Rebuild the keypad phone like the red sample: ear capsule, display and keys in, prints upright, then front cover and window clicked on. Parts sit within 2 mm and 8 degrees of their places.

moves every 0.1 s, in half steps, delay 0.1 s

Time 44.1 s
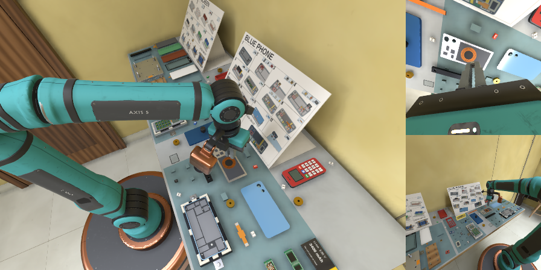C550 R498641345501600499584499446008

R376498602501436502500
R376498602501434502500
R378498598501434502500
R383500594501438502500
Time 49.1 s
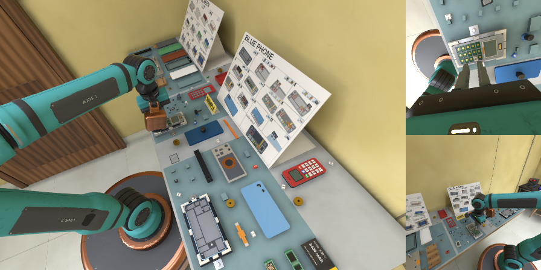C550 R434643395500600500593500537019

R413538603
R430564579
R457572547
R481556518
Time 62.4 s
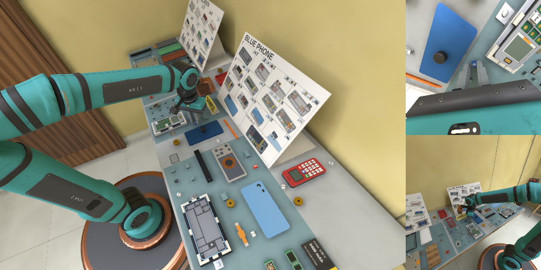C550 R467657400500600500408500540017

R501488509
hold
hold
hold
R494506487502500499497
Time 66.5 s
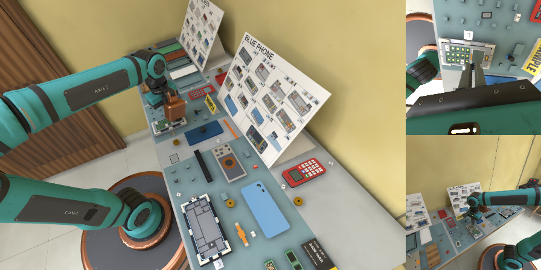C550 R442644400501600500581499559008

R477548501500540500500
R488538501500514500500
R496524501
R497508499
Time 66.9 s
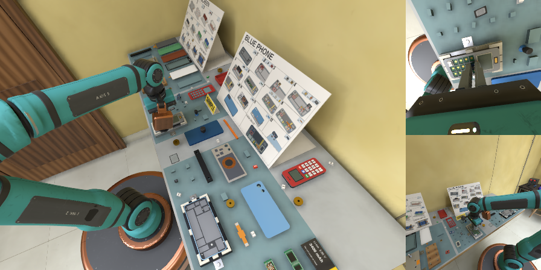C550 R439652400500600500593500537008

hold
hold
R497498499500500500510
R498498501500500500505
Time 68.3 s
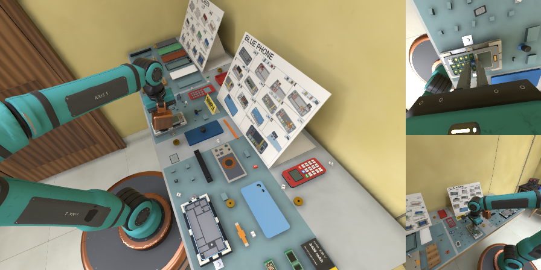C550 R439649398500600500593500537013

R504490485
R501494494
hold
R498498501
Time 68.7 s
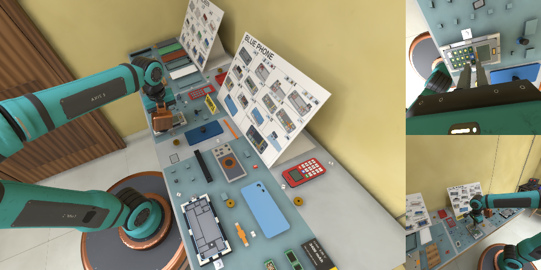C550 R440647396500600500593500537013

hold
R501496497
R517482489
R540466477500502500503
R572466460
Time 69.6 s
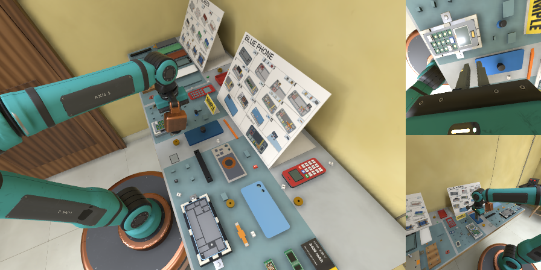C550 R456642388499600501594500535016

R638504422499504498500
R630526428496504498500
R616550435496504498500
R579566456
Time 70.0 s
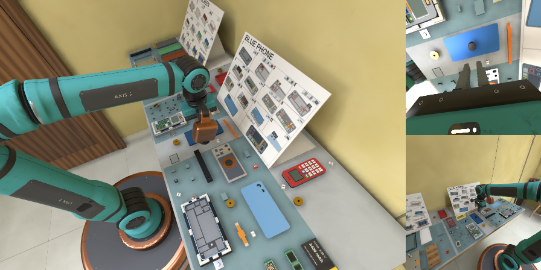C550 R483644373499600501595501532016

R541568475
R510548490
R501526497
hold
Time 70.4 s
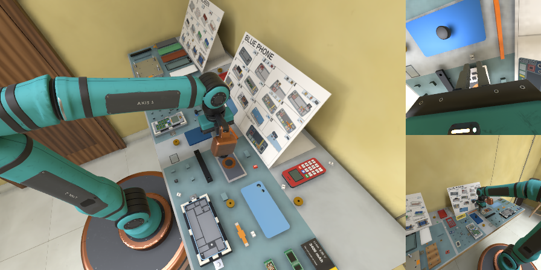C550 R491654369499600500595501532016

hold
hold
R496506508
R493514515502500499500
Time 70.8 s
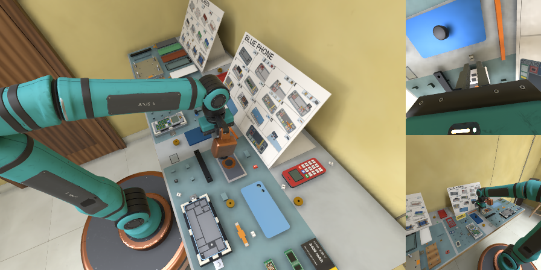C550 R491655369500600500595500532016

R494522516
R494520509
R497514502
hold
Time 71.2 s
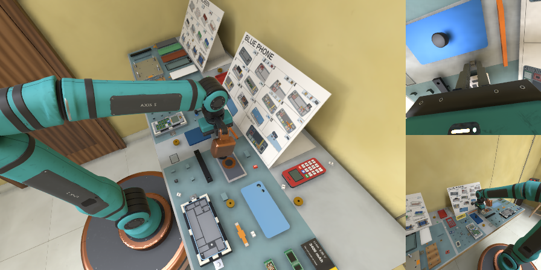C550 R490659371500600500595500532016

hold
hold
R498498501500500500497
hold
R498498501500500500497
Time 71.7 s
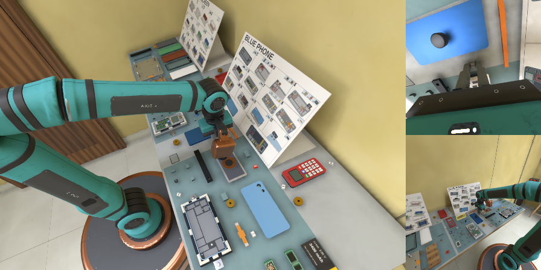C550 R490659371500600500595500532013

R499496498
R499496498500500500497
hold
hold
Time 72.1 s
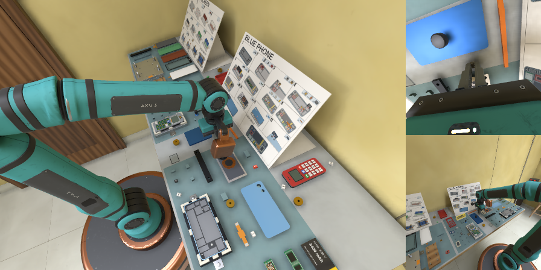C550 R490659371500600500595500532008

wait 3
R497470499
R494442502
R472412512
R443406527
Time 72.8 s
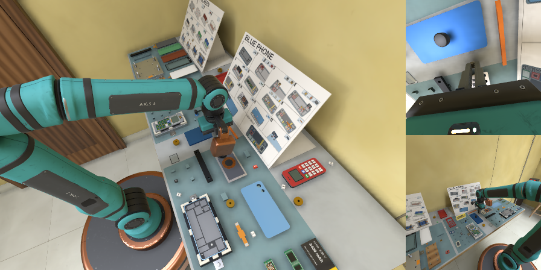C550 R490655372500600500595500532008

R410426545500498500500
R383456556500496500500
R369484563
R361494566501494502500
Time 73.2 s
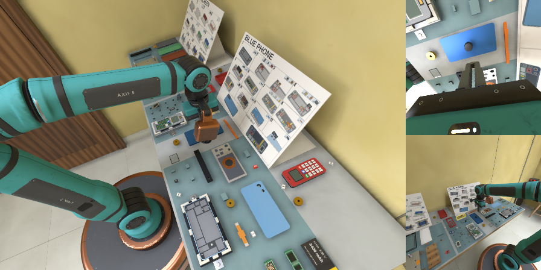C550 R477642378501600500595499532008

R364500566
R365504565501494502500
R373520562
R383536556501496502500
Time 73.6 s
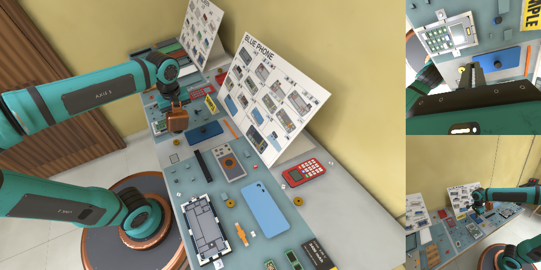C550 R453641389501600500594499535008

R414552541
R448556526502498503500
R476546511
R491528504
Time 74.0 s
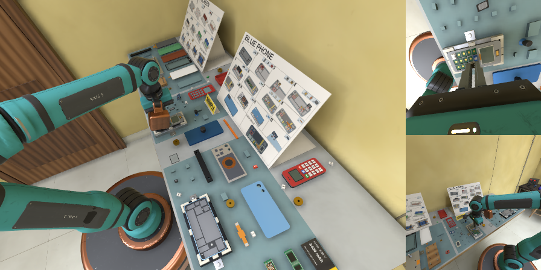C550 R437649397501600500593499536008

hold
hold
hold
R500498500
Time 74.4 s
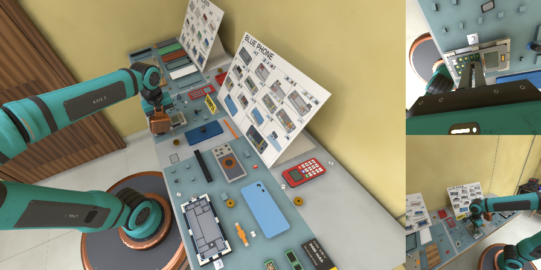C550 R436652398500600500593500537008

R500496500
hold
R498498501
R498500501
R498502501
hold
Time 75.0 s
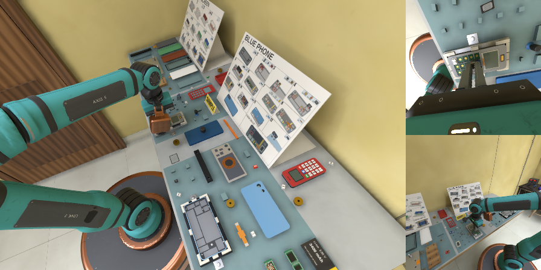C550 R436652398500600500593500537008

hold
hold
R497498499500500500506
hold
hold
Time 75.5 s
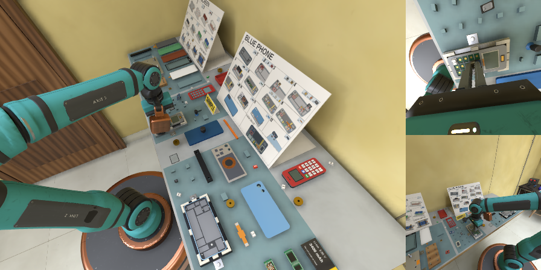C550 R436652398500600500593500537014

hold
R500498500
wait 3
R498490501
R499482498
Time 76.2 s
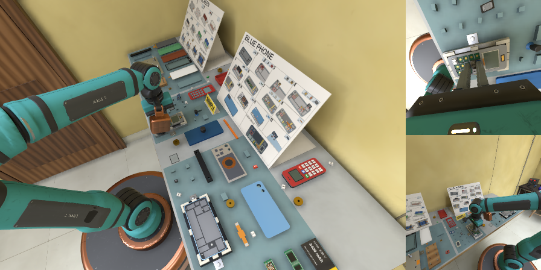C550 R436652398500600500593500537014

R500476493
R504474485
R505478479
R506482481
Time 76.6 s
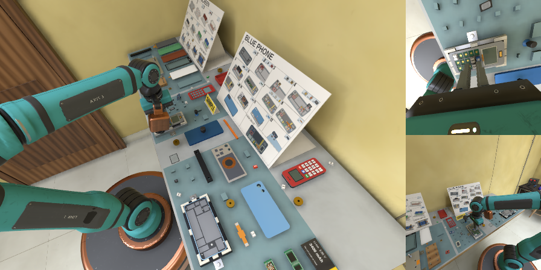C550 R437648396500600500593500537014

R503490486
hold
hold
hold
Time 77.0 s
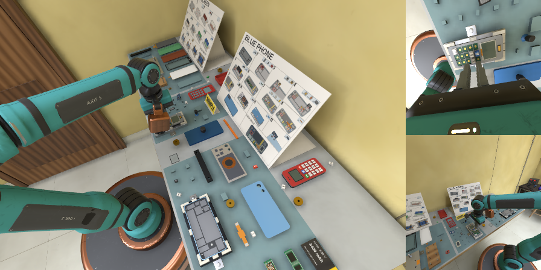C550 R437647394500600500593500537014

R506482520500490500500
R518466544500478500503
R535464583500456500500
R548476613499436498500
R555490634499418498500
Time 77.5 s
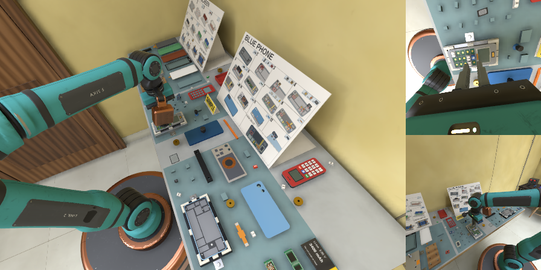C550 R440643400500600500588500547017

R558496642500408500500
R559498644500402500500
R559500644502400499500
R559502644502404499500
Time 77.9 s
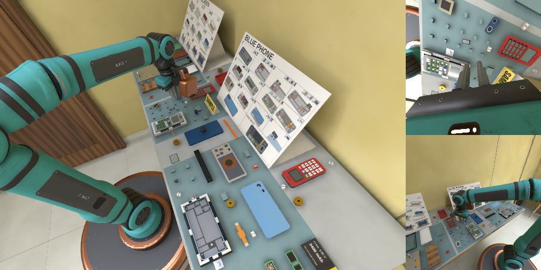C550 R450641425500600499551501586017

R557508640503412501500
R554530628503426501500
R544552608502444499500
R529566567502466499500
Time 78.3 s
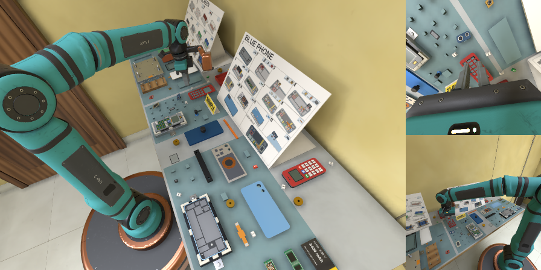C550 R462645452500600499494501600017

R513562533
R502542506
hold
hold
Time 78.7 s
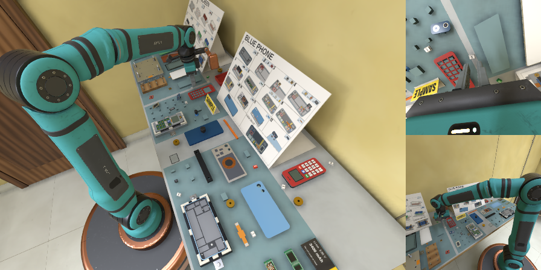C550 R464654459500600499483501599017

hold
hold
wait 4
R489504495
R482512495500502500500
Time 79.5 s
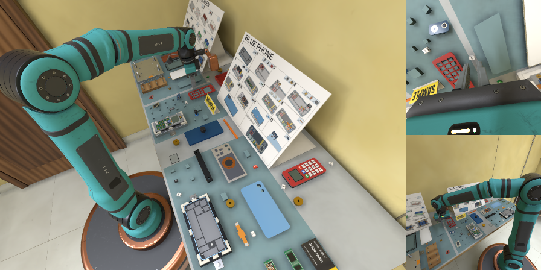C550 R464655459500600500484500599017

R482520495
R489520495
R496514498
hold
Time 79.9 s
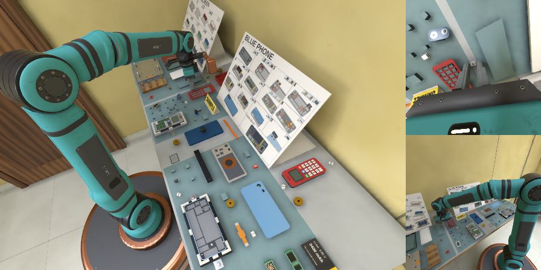C550 R462659458500600500485500599017

hold
hold
R498496497502500499497
hold
R499496498500500500497
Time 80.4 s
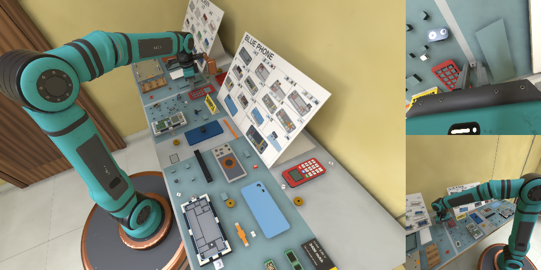C550 R462659458500600500485500599014

R499498498
R499498498500500500497
hold
hold
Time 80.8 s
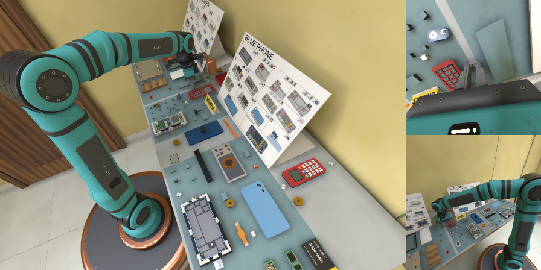C550 R462659458500600500485500599012

hold
R499470498
R497440495500496500500
R487412477500476500500
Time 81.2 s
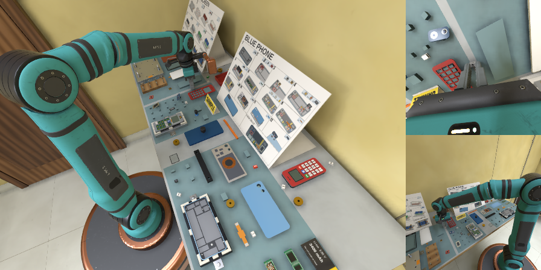C550 R462657458500600500485500599012

R476408454500448500500
R467428433500420500500
R463454424500402500500
R461480425500392500500
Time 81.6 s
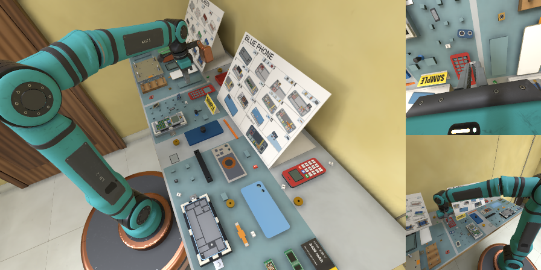C550 R458643450500600500453500588012

R463492428500390500500
R465496432500388500500
R468496435500388500500
R467498438500388500500
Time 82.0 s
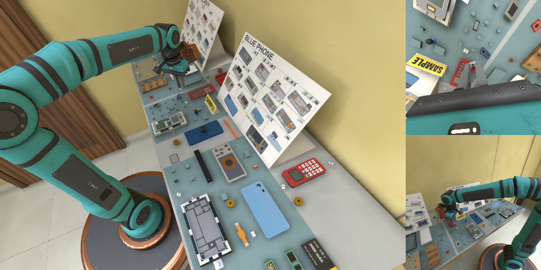C550 R452641438500600500408500539012

R468498439500388500500
R469498441500388500500
R471498440500390500500
R470496438500390500500
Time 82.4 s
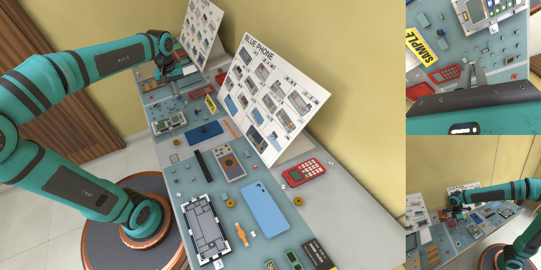C550 R447641427500600501404500471012

R470496438500390500500
R467498438498388501500
R466498436497388499500
R465500432497388499500
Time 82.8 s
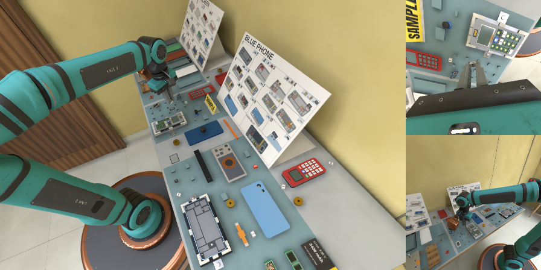C550 R442641416500600501444501417012

R463504428500390500500
R463514424500392500500
R461526425500398500500
R469540441498424501500
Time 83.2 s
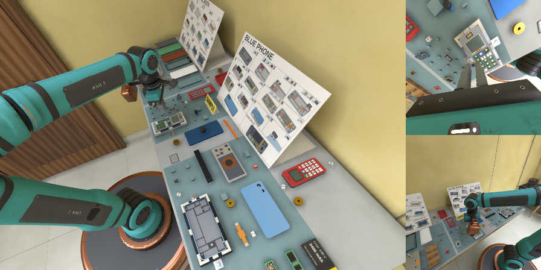C550 R435644402500600501516501401012

R478548461498452501500
R490536482
R495518493
hold
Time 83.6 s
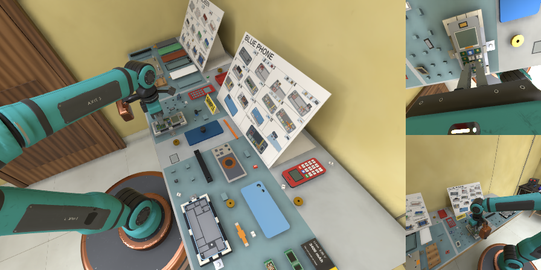C550 R432650397500600500537500407012

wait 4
R498498501
hold
hold
R498504501
R497508502
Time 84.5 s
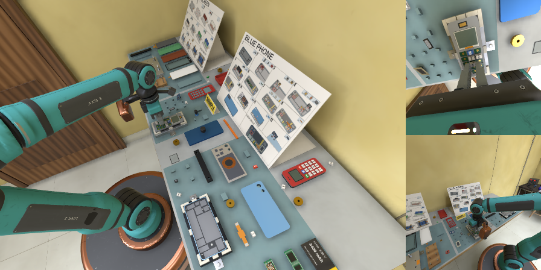C550 R432650397500600500536500407012

R497510502
R497508499
hold
R499502498
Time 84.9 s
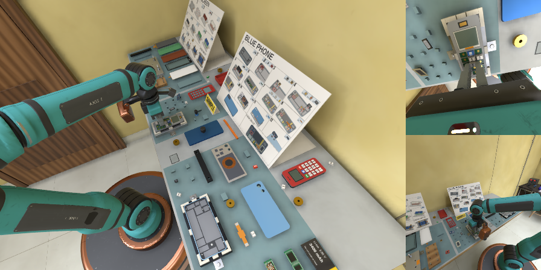C550 R432652397500600500536500407012

hold
hold
R498502501
R498504501499498498505
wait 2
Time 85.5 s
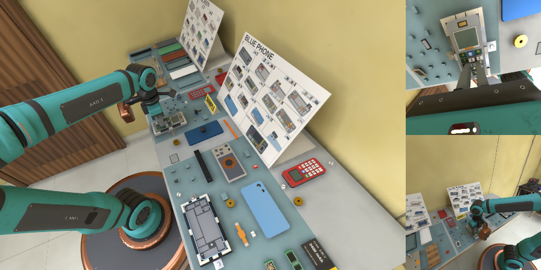C550 R432653397500600500537500407017

hold
R501472504500502500500
R506448515500510500500
R522434546500538500500
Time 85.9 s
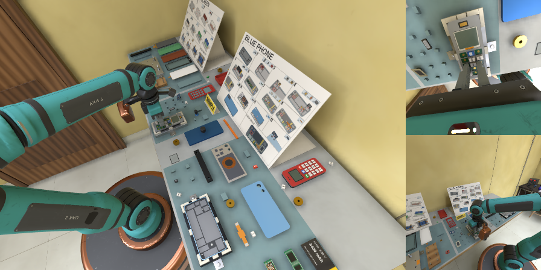C550 R432651397500600500537500407017

R536442574500570500497
R544462593500594500500
R545480595502604499500
R542494590502608499500
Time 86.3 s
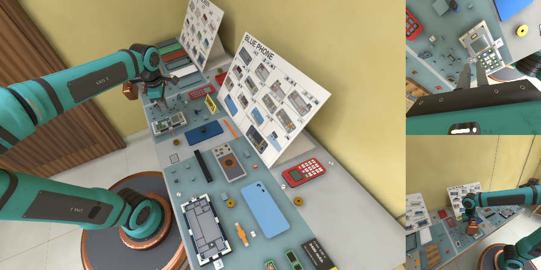C550 R439642410500600499495499400014

R541498586502608499500
R543502587502608499500
R544510589502606499500
R542534590502596499500
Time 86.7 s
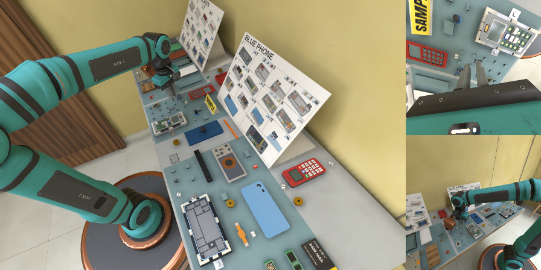C550 R446642425500600499434499425014

R539556582502582499500
R526568555502552499500
R512562528
R501540504
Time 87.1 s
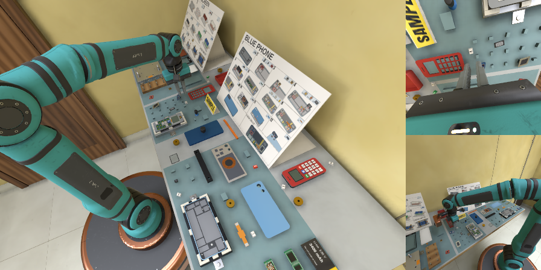C550 R453651439500600499408500461014

hold
hold
hold
hold
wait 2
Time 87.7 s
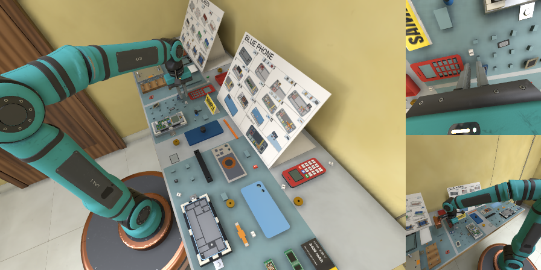C550 R453655439500600500408500462014

R498498497
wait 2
R507506476
R514514457500498500500
R514520457
R506518477
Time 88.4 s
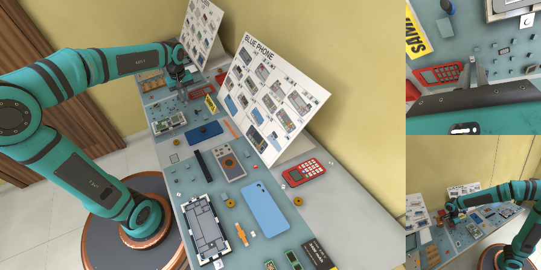C550 R455657433500600500408500461014

R501514494
hold
hold
R497498499500500500497
